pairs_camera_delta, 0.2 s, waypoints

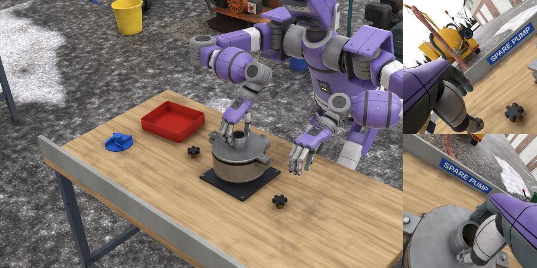R 122 13 1854, 8 83 55, -82 37 -44, 48, tips 15 15 124, 21 78 126, 4 77 126, -13 70 122. L 299 103 1704, -17 95 26, 74 -5 67, 53, tips 15 -13 124, 21 -80 125, 4 -80 126, -13 -81 122. Base. Camera 1200, -8 -83 -55

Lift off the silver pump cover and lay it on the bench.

R: position x=-2 y=-18 z=-12 rotation rx=-0.1 ry=+0.0 rz=+0.1 grip=-15 thumb thumb_x=+3 thumb_y=+34 thumb_z=-9 index index_x=-1 index_y=-20 index_z=-4 middle middle_x=+1 middle_y=-12 middle_z=-3 ring ring_x=+0 ring_y=+0 ring_z=+0 | L: position x=-12 y=-9 z=+9 rotation rx=+0.8 ry=+0.0 rz=-0.1 grip=+15 thumb thumb_x=+0 thumb_y=+8 thumb_z=+0 index index_x=+0 index_y=-8 index_z=+0 middle middle_x=+0 middle_y=-8 middle_z=+0 ring ring_x=+0 ring_y=-8 ring_z=+0 | base forward=+0 left=+0 turn_left=+0.0
